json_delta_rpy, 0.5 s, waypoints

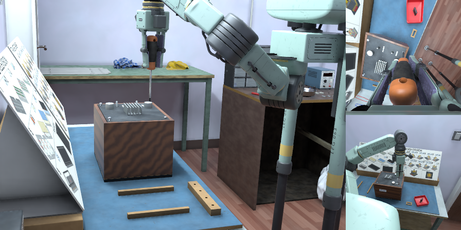R 610 -102 302, 1 -1 -100, -93 -36 0, 28. Base. Camera 868 1120 441, -25 -94 -24, -97 25 4

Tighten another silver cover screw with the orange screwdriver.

{"arm": {"position": {"x": 2.8, "y": 0.5, "z": -0.1}, "rotation": {"roll": 0.3, "pitch": 0.4, "yaw": -57.7}, "grip": 0.00}, "base": {"forward": -0.1, "left": 0.2, "turn_left": 0.0}}
